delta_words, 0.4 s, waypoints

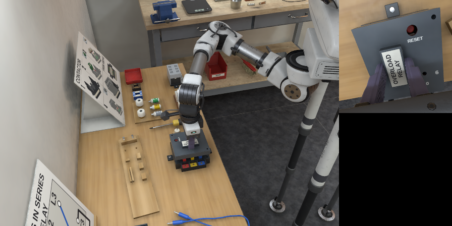R 28 840 774, 0 100 0, -18 0 98, 29. Base. Camera 926, -4 67 74, 100 6 0

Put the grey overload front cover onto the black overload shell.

R down 5 near 1 tipaway 0 close 29 B500500500
